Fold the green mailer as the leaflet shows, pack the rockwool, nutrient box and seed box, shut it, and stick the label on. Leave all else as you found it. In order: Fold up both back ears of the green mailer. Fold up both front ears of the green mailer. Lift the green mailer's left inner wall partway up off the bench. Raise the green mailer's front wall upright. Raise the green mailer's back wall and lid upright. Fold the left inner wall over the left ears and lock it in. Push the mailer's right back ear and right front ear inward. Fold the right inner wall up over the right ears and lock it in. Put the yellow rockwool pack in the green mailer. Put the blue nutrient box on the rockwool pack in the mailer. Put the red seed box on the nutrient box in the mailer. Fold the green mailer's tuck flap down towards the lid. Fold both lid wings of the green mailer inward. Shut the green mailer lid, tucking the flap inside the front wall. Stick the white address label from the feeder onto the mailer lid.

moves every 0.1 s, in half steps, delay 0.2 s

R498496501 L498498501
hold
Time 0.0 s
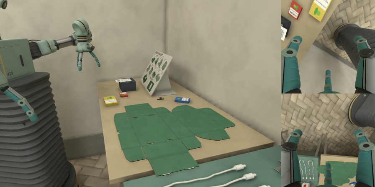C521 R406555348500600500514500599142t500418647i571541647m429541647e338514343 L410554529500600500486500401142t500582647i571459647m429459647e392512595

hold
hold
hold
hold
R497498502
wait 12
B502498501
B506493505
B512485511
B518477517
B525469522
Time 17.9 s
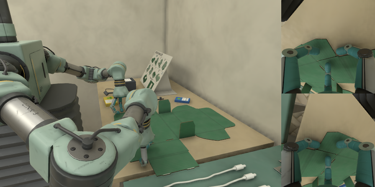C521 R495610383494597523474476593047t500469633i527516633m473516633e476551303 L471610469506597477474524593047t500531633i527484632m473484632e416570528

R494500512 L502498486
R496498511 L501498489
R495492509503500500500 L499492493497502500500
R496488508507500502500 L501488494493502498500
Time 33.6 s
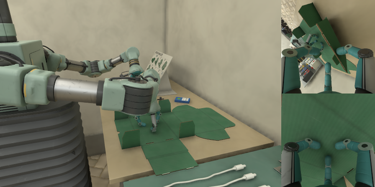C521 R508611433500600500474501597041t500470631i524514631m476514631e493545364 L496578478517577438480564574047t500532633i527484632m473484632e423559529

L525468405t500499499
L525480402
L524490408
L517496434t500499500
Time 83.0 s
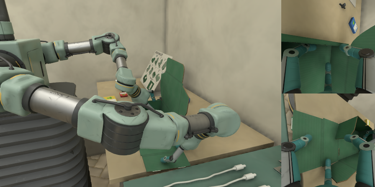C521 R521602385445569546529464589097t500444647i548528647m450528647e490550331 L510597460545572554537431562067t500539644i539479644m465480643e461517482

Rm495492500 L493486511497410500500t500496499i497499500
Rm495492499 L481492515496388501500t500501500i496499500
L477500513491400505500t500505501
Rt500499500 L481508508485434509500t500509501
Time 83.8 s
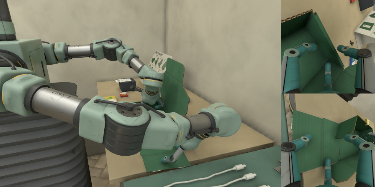C521 R521602385444569546529464589096t500444647i548528647m451528646e489550331 L506596463490578562482438576065t500539644i536480644m465480643e463524472

L488528501445498497500
L490526500444502490500
L490522500448506485500
Rm495493501 L492518499452506481500
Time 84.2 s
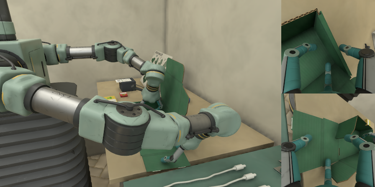C521 R521602385444569546529464589096t500444647i548528647m451528646e489550331 L505601462486592537481461590066t500541643i536480644m465480643e460529487

L492512499459504483500
L494510499466504486500
L495512496478502492500
L498520491
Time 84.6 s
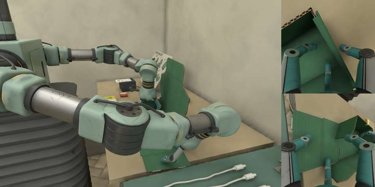C521 R521602385445569546529464589096t500444647i548528647m452528647e489550330 L504604461497599511482489598066t500541643i536480644m465480643e453536502

Rt500498499 L500524490
L501524492
L499518496500500500500
Rt500498500m494494500 L499516498
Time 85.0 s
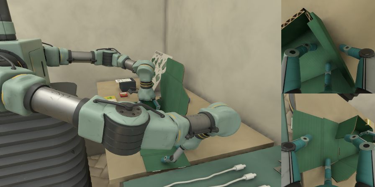C521 R521602385445569546529464589095t500444646i548528647m452527647e489550330 L504608460499600504483496598066t500541643i536480644m465480643e452539503

L498516501i499498501m500499501
Rt500498501m494494500 Li499497501
hold
Li498496502m499498502
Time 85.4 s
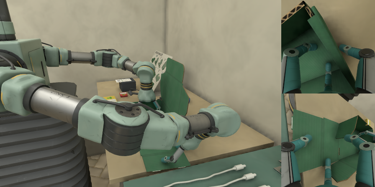C521 R521602385445570546528463589095t500445646i548528647m452528647e489550331 L504608459500600502483498598066t500541643i537482642m465481642e452540504

Rm493494499
Li498495502m499497502
R492502493
R492486486500504503500 Li497495502
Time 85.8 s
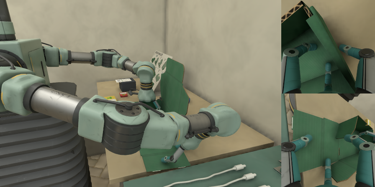C521 R521602385445570546528464589095t500445646i548528647m452528647e490549331 L504608460500600502483498598066t500541643i537481643m465480643e451540504

R493474478506514508500m494494500 Li497495502m498497502
R498464474513526513500 Li497495502
R503462475521540517500t500501500m502502500 Li496494502
R510464477526550520500m505505500
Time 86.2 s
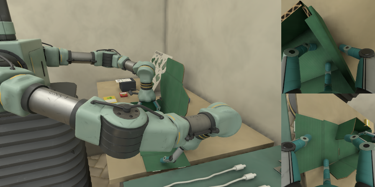C521 R520599382446567551534462586099t500443647i548528647m445522646e488550325 L504608460500600502483498598066t500541643i537481643m465480643e451540504

R530472487527558522500m505505500
R551478504528562519500m503503500 Li496493502m497497502
R558488529522556516500 Lm497496502
R549494553517544509500
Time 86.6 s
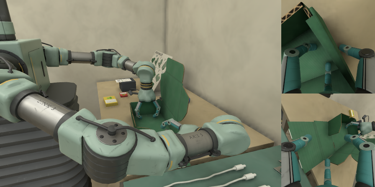C521 R525594380459552575563457565097t500444647i548528647m450527646e482555316 L504608460500600502483498598066t500541643i537481643m465480643e451540504

R528498569509526505500m501500500 Li496493502
R508500569 Lm497496502
R498500552
Li499497502
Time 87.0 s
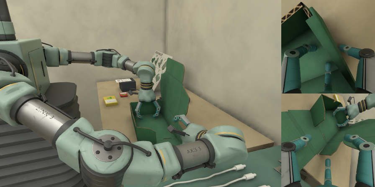C521 R532593390472544585576456548096t500444647i548528647m451528646e481560319 L504608459500600502483498598065t500541643i534477643m465480643e451540504

R497498510 Li500497502m496495502
Li500498502
Li501498501
Li501499501
R488498504502502499500 Li502499501
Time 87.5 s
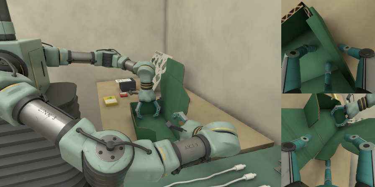C521 R531594394472544585576456547096t500444647i548528647m451528646e481561320 L504608459500600502482498598065t500541643i534477644m465480643e451540504

R475498507502504499500 Li502500502m495494502
R458500505500508500500 Li502500502
R447500501500510500500e458530449 Li502500502
R441498503500512500500e451532444 Li503501502
R438498508500514500500 Lm494493502
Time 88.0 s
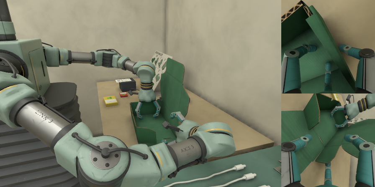C521 R527594394475544586577455545096t500444647i548528647m451528646e477564313 L504608459500600502482498598065t500541643i534477643m466480643e451540504

R443498521500514500500
R451498535500514500500 Li504501502m494493502
R463496554500510500500 Li504501502
R472498568
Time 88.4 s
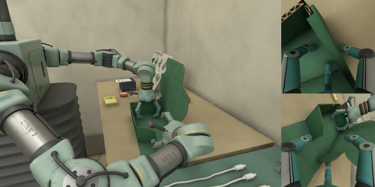C521 R518594396482544588580455539096t500444647i548528647m451528646e469569305 L504608459500600502482498598066t500541643i534478643m464479644e451540504

R477498578 Li504502501
R481498580m501500501 Lm496496501
R484498581 Li505502501m496497501
R485496575 Li504502502
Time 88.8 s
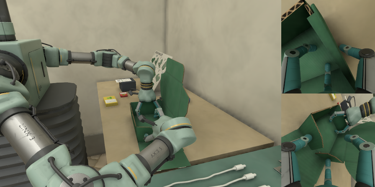C521 R514594407485544588582455536096t500444647i548528647m451528646e470572309 L505608459500600502482498598068t500541643i535479643m463477644e451540504

R486498564m501501500 Lm498498501
R489498551 Li504502502m498499501
R498498520 Lm499500501
R502498486 Li505502502m500501501
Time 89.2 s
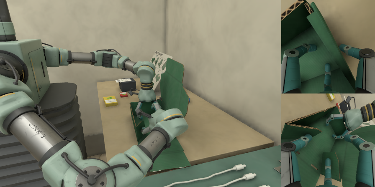C521 R511594418485544588582455536096t500444647i548528647m452527647e473574315 L505608459500600502482498598069t500541643i535479643m461476643e451540504

R508498448
R511498420 Lm501502501
R515498402
R518498392 Lm502502501
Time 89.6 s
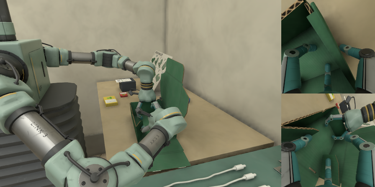C521 R512594416485544588582455536095t500444647i548528647m452528647e471572312 L505608459500600502482498598069t500542643i535479643m462477643e452540504

R517498395 Lm502503501
R516498404 Lm503503501
R510498431
R505498461500500500500 Lt500499500m504504501
